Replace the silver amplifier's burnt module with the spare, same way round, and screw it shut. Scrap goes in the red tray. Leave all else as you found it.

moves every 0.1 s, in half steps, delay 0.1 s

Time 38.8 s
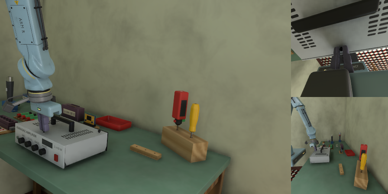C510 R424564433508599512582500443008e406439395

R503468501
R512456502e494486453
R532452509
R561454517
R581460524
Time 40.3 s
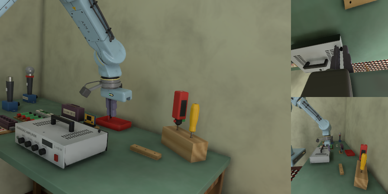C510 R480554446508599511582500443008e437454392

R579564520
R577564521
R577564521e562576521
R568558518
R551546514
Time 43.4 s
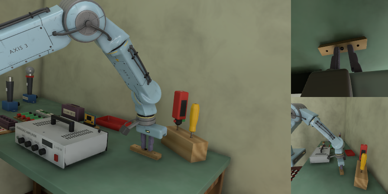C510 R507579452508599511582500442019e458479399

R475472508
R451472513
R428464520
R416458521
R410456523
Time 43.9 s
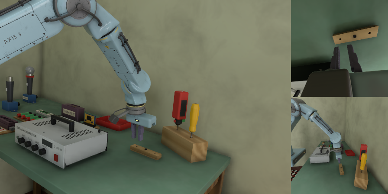C510 R493570456508599512582500442019e448468401

R410458523
R408458524
R408460524
R406466524e448462504
R406470524
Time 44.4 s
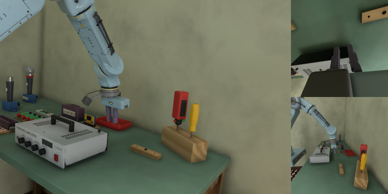C510 R468559463508599512582500442019e433456403

R404476523
R400482525
R403490526
R403492526
R403494526
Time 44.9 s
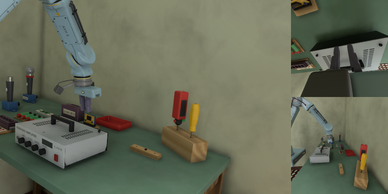C510 R441555470508599511582500443019e417449408

R405498525
R413510524
R420520521
R449530514
R476534505
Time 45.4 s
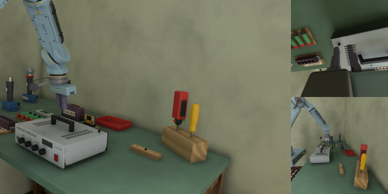C510 R420558477508599512582500443019e407449415

R494524500
hold
R500500500
hold
R500502500
R503508501
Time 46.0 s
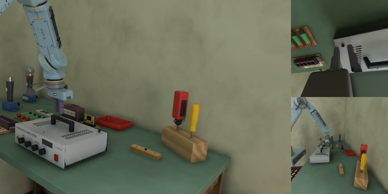C510 R419562477508599512582500443019e407450417

R504516500
R506518500
R506514498
R504508499
hold
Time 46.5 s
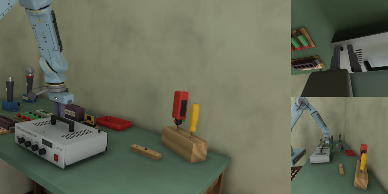C510 R420565476508599512582500443019e408452419

hold
hold
R500500500499500498488
hold
R500500500500500500500
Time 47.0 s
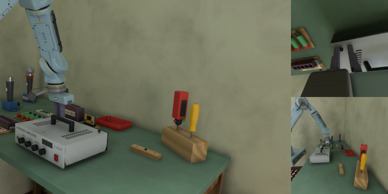C510 R420565476508599511582499443013e408452419

hold
hold
hold
R500498500500500500497
R500494500
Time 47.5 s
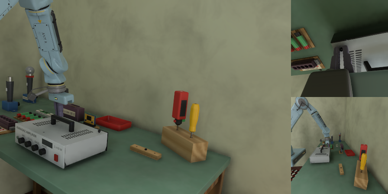C510 R420565476508599511582500443008e408452419

R500486500
R500478500
R502468499
R507458497
R529458493
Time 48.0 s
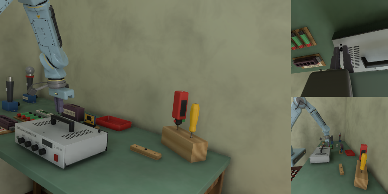C510 R421558476508599511582500443008e407448414

R559472487e534494471
R584492484
R593510480
R593522480
R595524479
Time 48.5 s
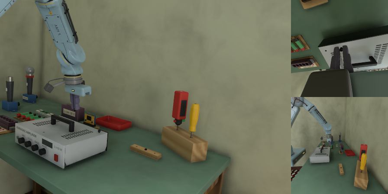C510 R442557471508599511582500443008e419450409

R595524479
R593522480
R591522479
R594524477
R595524479500500500500
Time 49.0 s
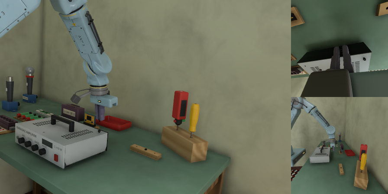C510 R467563465508599511582500443008e434458406

R595524479
R593524480
R593524480
R585526481
R571532484
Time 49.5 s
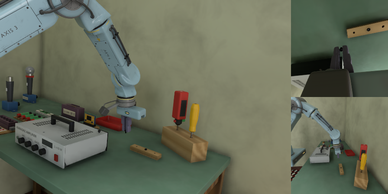C510 R492570459508599511582500443008e448469403

R550536491
R526534494
R508522499
R500510500
hold
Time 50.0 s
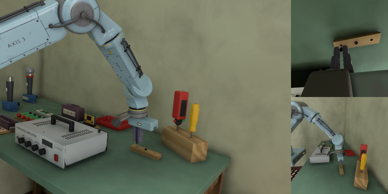C510 R499577457508599511582500443008e453475403

R500500500
hold
R500504500
R501510502
R501512502
R501510502
